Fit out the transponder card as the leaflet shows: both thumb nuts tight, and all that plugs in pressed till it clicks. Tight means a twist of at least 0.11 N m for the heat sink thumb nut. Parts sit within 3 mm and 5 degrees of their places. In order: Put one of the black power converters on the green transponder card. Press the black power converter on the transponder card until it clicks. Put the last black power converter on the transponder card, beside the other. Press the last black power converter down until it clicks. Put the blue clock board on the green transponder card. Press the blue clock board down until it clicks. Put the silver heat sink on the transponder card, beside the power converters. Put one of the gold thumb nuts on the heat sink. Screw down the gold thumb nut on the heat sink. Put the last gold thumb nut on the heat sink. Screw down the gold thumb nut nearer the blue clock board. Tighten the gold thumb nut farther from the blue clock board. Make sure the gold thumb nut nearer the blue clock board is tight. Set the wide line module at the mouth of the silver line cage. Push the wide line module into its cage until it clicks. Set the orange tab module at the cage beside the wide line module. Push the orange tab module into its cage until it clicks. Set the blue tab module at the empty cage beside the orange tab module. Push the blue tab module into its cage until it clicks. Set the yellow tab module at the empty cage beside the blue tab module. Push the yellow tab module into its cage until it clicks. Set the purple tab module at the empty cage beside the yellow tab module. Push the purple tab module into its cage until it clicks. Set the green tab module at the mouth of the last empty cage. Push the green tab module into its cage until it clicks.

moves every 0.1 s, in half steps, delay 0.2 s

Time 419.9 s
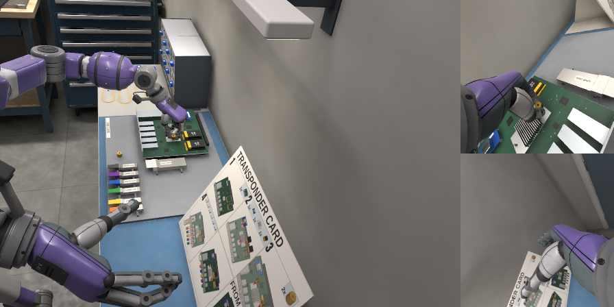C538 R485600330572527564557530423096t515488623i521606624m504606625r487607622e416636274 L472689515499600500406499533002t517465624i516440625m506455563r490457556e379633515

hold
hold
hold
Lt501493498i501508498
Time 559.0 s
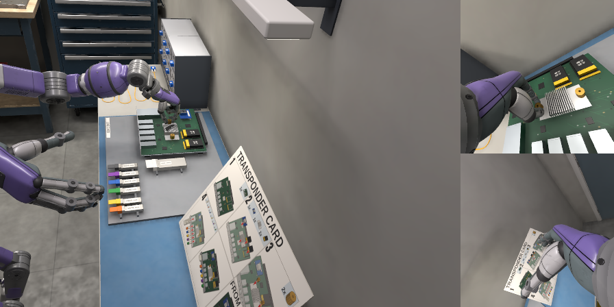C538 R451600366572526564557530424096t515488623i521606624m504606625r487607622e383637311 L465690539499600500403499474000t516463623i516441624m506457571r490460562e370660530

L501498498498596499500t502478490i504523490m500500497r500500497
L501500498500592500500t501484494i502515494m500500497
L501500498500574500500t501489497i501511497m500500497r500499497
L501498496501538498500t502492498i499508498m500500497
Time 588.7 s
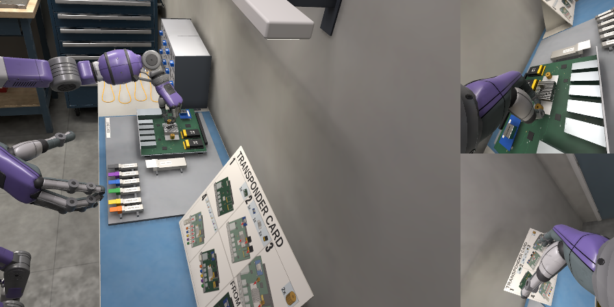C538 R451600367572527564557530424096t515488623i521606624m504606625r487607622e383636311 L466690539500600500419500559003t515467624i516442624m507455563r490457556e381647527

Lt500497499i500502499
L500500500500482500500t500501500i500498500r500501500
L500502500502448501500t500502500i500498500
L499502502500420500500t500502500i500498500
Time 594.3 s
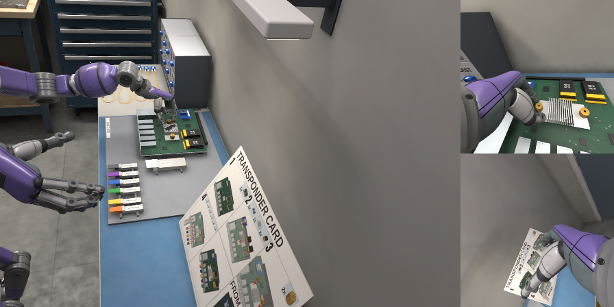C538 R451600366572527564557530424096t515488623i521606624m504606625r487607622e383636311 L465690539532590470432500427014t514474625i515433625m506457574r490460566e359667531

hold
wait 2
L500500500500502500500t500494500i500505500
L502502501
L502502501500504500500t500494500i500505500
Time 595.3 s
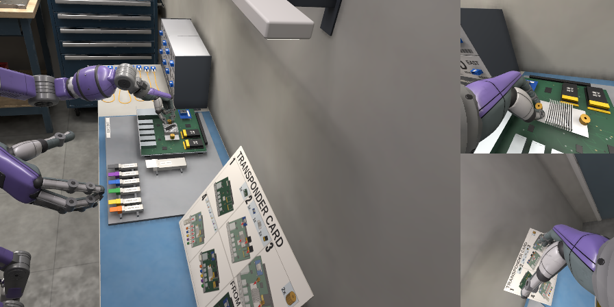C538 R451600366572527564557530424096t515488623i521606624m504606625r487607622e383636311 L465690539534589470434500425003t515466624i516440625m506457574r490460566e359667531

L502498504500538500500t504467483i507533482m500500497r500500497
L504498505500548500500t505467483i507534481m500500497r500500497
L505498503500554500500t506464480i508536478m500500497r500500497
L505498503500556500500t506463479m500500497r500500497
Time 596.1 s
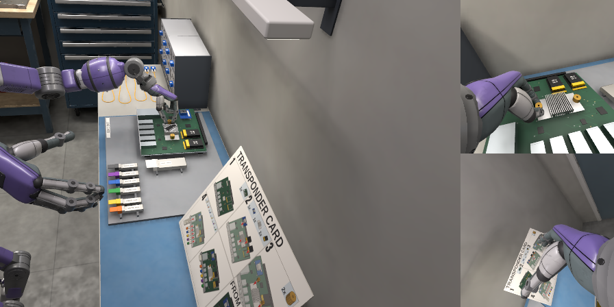C538 R451600366572527564557530424096t515488623i521606624m504606625r487607622e383636311 L465690540510589456403500476001t515464624i516441624m507456567r490459558e369657532

Lt502474488i505525488m500499498
L501498498t502475489i505524489r500498499
Lt502476490i504523490m500499499
Lt501481493i503518493
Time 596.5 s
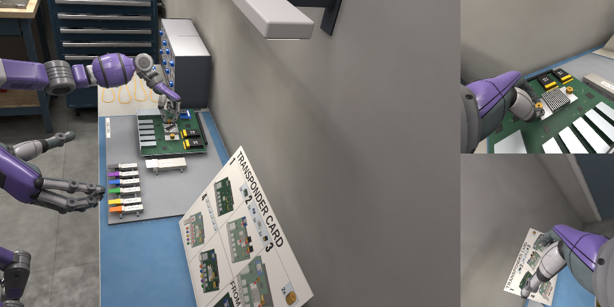C538 R451600366572527564557530424096t515488623i521606624m504606625r487607622e383636311 L466690540501589455400500496001t516465624i516441625m507456563r490458556e375653530

Lt500493498i501506498r500501500
L500498500500498500500t501500500i500499500m500501501
Lt501501500i500499500
L500500500500494500500t501501500i500498500
L497500500500478500500t500501500i500498500
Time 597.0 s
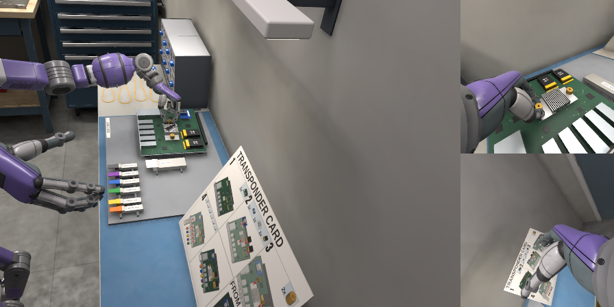C538 R451600366572527564557530424096t515488623i521606624m504606625r487607622e383636311 L466690540502589455400500495005t516467624i516439625m507456563r490458556e374653530

L494502501500460500500t500502499i500497500
L496502499500450500500i500499500
L497500498500446500500t500503500m500500502r500501502
L495500497500444500500i499500500r500501505
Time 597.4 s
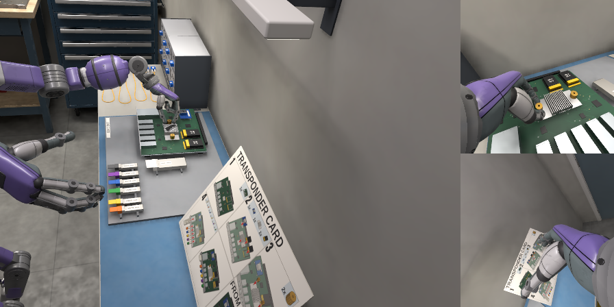C538 R451600366572527564557530424096t515488623i521606624m504606625r487607622e383636311 L465690540513589457405500470008t516469624i516437625m507456564r490458556e365659533

L495500497498442499500i500499501m500501506r500501508
L495500497498444499500i500498500r500501506
L497500498500448500500i500499500r500501505
L500500497500468500500m499500502
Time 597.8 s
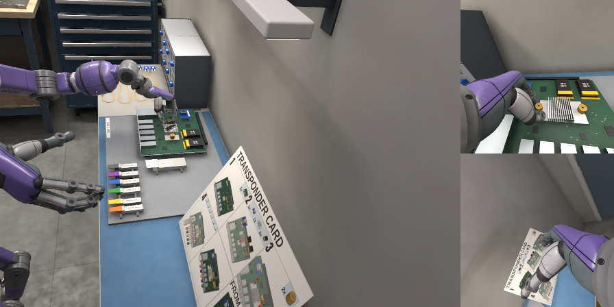C538 R451600366572527564557530424096t515488623i521606624m504606625r487607622e383636311 L465690540530589466425500434010t515471624i516436625m507457569r490459563e359665534

L501500498500488500500m499500502r500500502
Lm500500502
Lm500500502
Lm500500502
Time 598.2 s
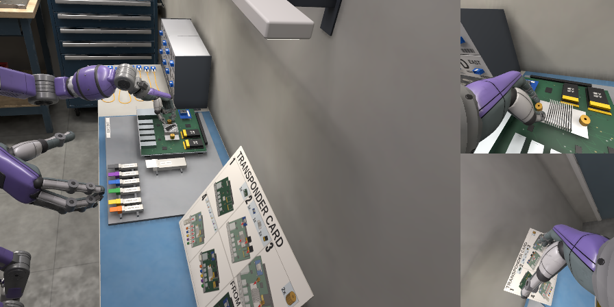C538 R451600366572527564557530424096t515488623i521606624m504606625r487607622e383636311 L465690539535589471436500423010t515471624i515435625m506457571r490460566e359666532

Lm500500502
Lm500499502
hold
Lt500498500i500502500
L499500502500502500500t500496500i500504500
hold
L499500502500504500500t499496500i500504500
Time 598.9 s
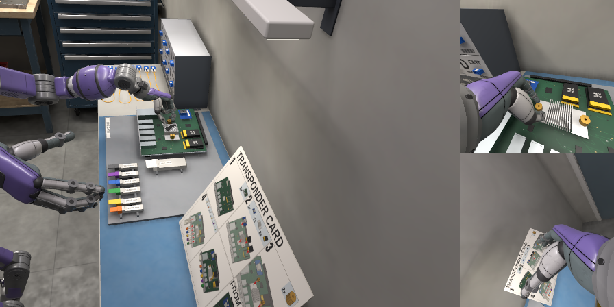C538 R451600366572527564557530424096t515488623i521606624m504606625r487607622e383636311 L465690539534589471435500424008t516470624i515437625m506457574r490460566e359666532

Lt500501500i500501500
L500500500500502500500t501484495i503517494m500500499r500500499
L502500501500506500500t505462481i508537479m500500497r500500497
L503500500500522500500t509448463i513549460
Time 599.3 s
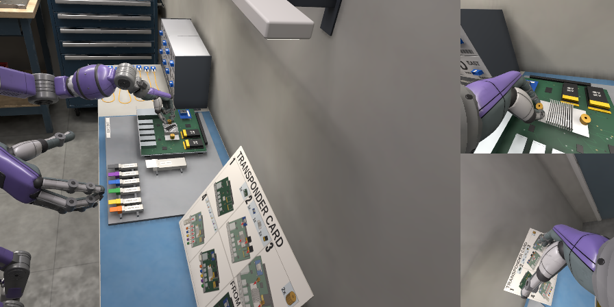C538 R451600366572527564557530424096t515488623i521606624m504606625r487607622e383636311 L465690540534589470434500425003t516467624i516440625m506456574r490460566e359666532

L503500502500538500500i512547461m500500497r500500497
L503500502500550500500t508451465i512547463m500500497r500500497
L507498505500554500500i512549462m500500497
L508498506498556499500t507453465i513552459m500500497r500500497
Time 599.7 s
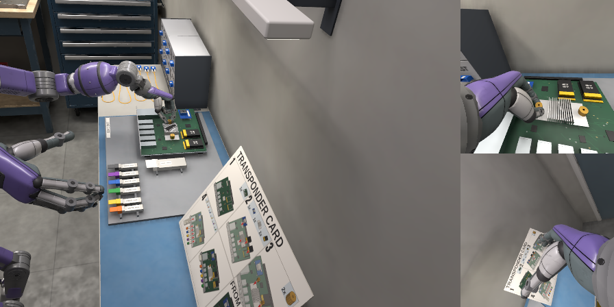C538 R451600366572526564557530424096t515488623i521606624m504606625r487607622e383636311 L465690539525589463417500444000t517462622i516439624m506456570r490460562e359663534

L509498504498554499500
L509498504500554500500i513551460m500500497r500499497
L509498501500554500500t507454467i513551461m500500497
L508498499500534497500t506455468i512550463m500500497r500499498
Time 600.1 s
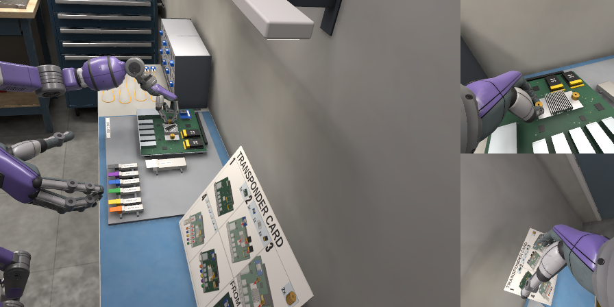C538 R451599366572526564557530424096t515488623i521606624m504606625r487607622e383636311 L465690540508589456402499481000t517462622i516439624m507456567r490460559e368657533

L506498499501512498500
Lt506455469i512549464m500499498r500499499
hold
Lt503465480i508540477
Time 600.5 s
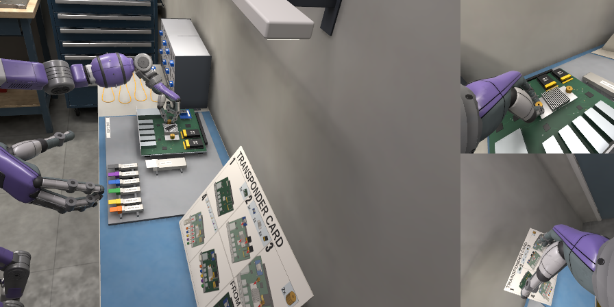C538 R451600366572527564557530424096t515488623i521606624m504606625r487607622e383636311 L465690540502589455400500497000t517462623i516439624m507456564r490458556e374653531

Lt501487495i503515495m500501501
L504498498499498502500t500501500i500499500r500501500
L502498497499496502500i500498500
L501498498500494500500t500500499i499497500
L500500500500478500500i500497500
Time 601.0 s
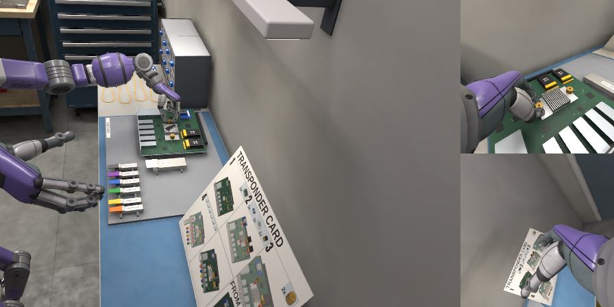C538 R451600366572527564557530424096t515488623i521606624m504606625r487607622e383636311 L465690540502589455400500495004t517466623i516438624m507456564r490459556e374653531

L497500500500460500500i500498500
L496500499500450500500i500501500
L494500498500446500500i500503500
L495500497498444499500t501498499i500504500e457518512
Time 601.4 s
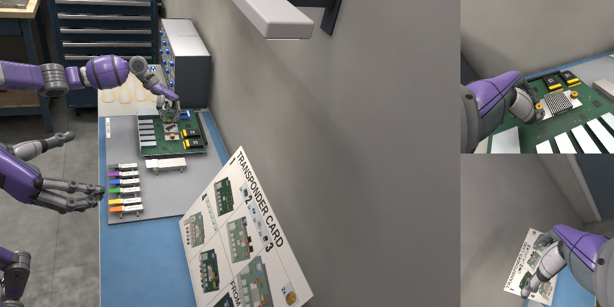C538 R451600366572527564557530424096t515488623i521606624m504606625r487607622e383636311 L465690540513589457405500470006t516467623i516436624m507456564r490459556e365659534

L496502495498444499500t501498499
L498502496500444500500t501497499
L497500498500448500500t501496498i500503499
L498500499498466499500t501495498
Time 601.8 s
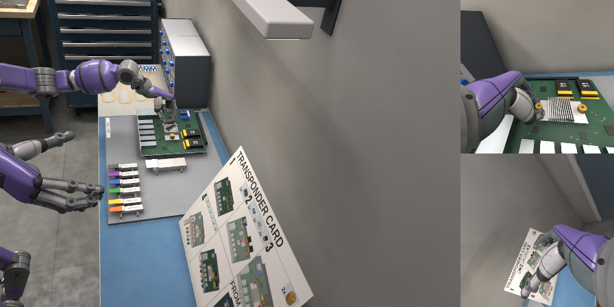C538 R451600366572527564557530424096t515488623i521606624m504606625r487607622e383637311 L465690540530589466425500434004t517467622i516438625m507456564r490459556e358663535

Li500503499
Lt501494498i500504499
Lt502493497
hold
